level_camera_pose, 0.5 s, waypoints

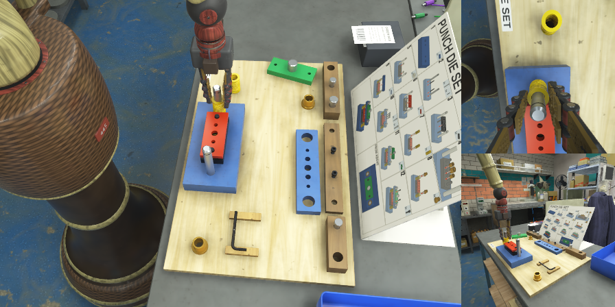R -76 797 694, 0 100 0, 100 0 -10, 32. Base. Camera 1774, -5 84 54, 100 5 0
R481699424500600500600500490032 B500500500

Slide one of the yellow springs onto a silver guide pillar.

R481702424501600500600499490044
